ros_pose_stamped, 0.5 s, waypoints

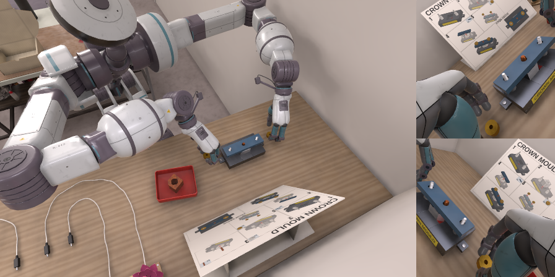R 608 87 66, 0 0 -100, 99 13 0, 20, tips 21 37 153, 33 76 154, 8 77 154. L 674 390 46, -1 -1 -100, -85 53 0, 53, tips 21 -21 153, 34 -94 155, 9 -94 155. Base. Camera 945 -183 854, -42 34 -84, 61 79 2
right_pose: {position: {x: 0.6077, y: 0.0873, z: 0.0661}, orientation: {x: 0.659, y: 0.752, z: 0.002, w: 0.002}}
right_gripper: {position: 0.0195}
right_thumb: {thumb_x: 0.0213, thumb_y: 0.0365, thumb_z: 0.1531}
right_index: {index_x: 0.0334, index_y: 0.0761, index_z: 0.1543}
right_middle: {middle_x: 0.0084, middle_y: 0.0767, middle_z: 0.1545}
left_pose: {position: {x: 0.6742, y: 0.3900, z: 0.0458}, orientation: {x: 0.486, y: -0.874, z: 0.002, w: 0.007}}
left_gripper: {position: 0.0526}
left_thumb: {thumb_x: 0.0213, thumb_y: -0.0213, thumb_z: 0.1531}
left_index: {index_x: 0.0336, index_y: -0.0942, index_z: 0.1548}
left_middle: {middle_x: 0.0091, middle_y: -0.0945, middle_z: 0.1546}
base: {forward: 0.0000, left: 0.0000, turn_left: 0.000}

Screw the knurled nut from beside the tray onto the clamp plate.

right_pose: {position: {x: 0.6251, y: 0.1253, z: 0.1073}, orientation: {x: 0.399, y: 0.917, z: -0.002, w: 0.001}}
right_gripper: {position: 0.0050}
right_thumb: {thumb_x: 0.0236, thumb_y: 0.0604, thumb_z: 0.1460}
right_index: {index_x: 0.0316, index_y: 0.0652, index_z: 0.1506}
right_middle: {middle_x: 0.0084, middle_y: 0.0659, middle_z: 0.1499}
left_pose: {position: {x: 0.6740, y: 0.3898, z: 0.0460}, orientation: {x: 0.486, y: -0.874, z: 0.001, w: 0.006}}
left_gripper: {position: 0.0531}
left_thumb: {thumb_x: 0.0213, thumb_y: -0.0214, thumb_z: 0.1531}
left_index: {index_x: 0.0336, index_y: -0.0947, index_z: 0.1547}
left_middle: {middle_x: 0.0090, middle_y: -0.0949, middle_z: 0.1546}
base: {forward: -0.0001, left: 0.0000, turn_left: 0.000}
